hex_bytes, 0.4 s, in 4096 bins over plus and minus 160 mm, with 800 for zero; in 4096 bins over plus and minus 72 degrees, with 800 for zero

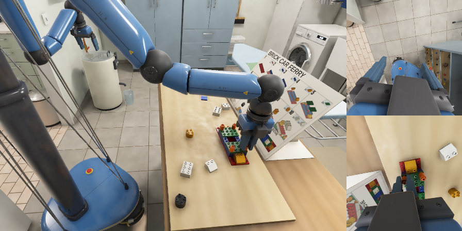R 262 465 441, 0 100 0, -100 0 -9, 14. L -506 372 1153, 8 98 20, 96 -2 -27, 94. Base. Camera 531, 1 61 79, 100 -2 0

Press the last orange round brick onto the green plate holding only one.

7E480B802800800800FF4800800800800800800000800800800
